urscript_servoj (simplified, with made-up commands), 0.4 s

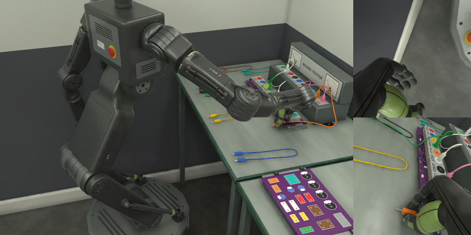R joints 27 62 -33 70 105 -66 -58, 441 -422 820, -15 13 -98, 68 73 -1, 2, tips 15 35 124, 16 59 126, 6 44 75, -10 40 66, -22 39 60. L joints -33 11 -1 44 9 -29 37, -161 303 439, -69 -32 -65, -40 -59 71, 36, tips 15 -21 124, 21 -72 126, 4 -73 125, -12 -73 122, -27 -75 109. Torso joints 446. Base. Camera -649 -1121 1668, 52 65 -55, 77 -63 -1
right: servoj([0.4672, 1.0896, -0.5737, 1.2262, 1.8401, -1.1574, -1.0208])
right: rq_move(251)
right: set_thumb([0.015, 0.035, 0.124])
right: set_index([0.016, 0.059, 0.126])
right: set_middle([0.006, 0.044, 0.075])
right: set_ring([-0.010, 0.040, 0.066])
right: set_little([-0.022, 0.039, 0.060])
left: servoj([-0.5836, 0.1892, -0.0230, 0.7722, 0.1642, -0.5078, 0.6523])
left: rq_move(159)
left: set_thumb([0.015, -0.021, 0.124])
left: set_index([0.021, -0.072, 0.126])
left: set_middle([0.004, -0.073, 0.125])
left: set_ring([-0.012, -0.073, 0.122])
left: set_little([-0.027, -0.075, 0.109])
set_torso([0.446])
set_base([0.000, 0.000, 0.0000])

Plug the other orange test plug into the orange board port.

right: servoj([0.4680, 1.0841, -0.5745, 1.2209, 1.8360, -1.1568, -1.0234])
right: rq_move(252)
right: set_middle([0.006, 0.043, 0.074])
right: set_little([-0.021, 0.039, 0.060])
left: rq_move(158)
left: set_thumb([0.015, -0.021, 0.125])
left: set_little([-0.027, -0.076, 0.110])
set_base([0.000, 0.000, 0.0001])
